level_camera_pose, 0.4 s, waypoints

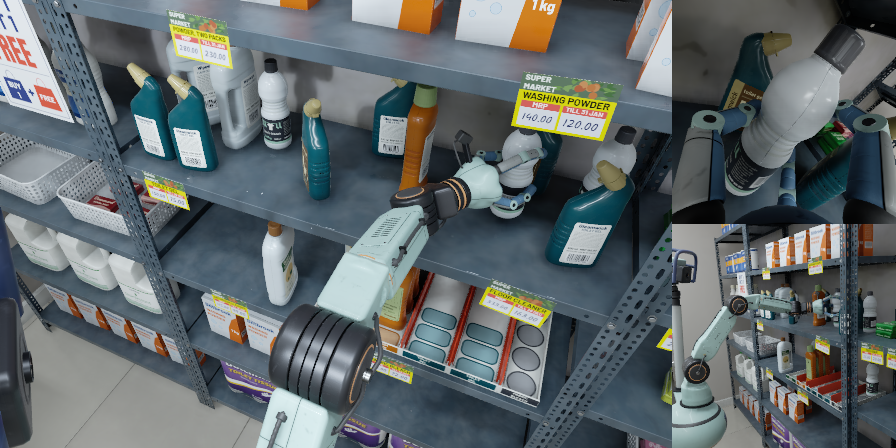R 347 548 739, 85 -2 52, 52 -3 -85, 75, tips 0 -35 147, 39 33 147, -40 32 147. Base. Camera 1071, 0 69 72, 100 0 0
R587637435585498552552497415075t500500500i500500500m500500500 B500500500

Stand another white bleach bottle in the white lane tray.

R575636428554498584584496446061t500526490i493483499m510484499
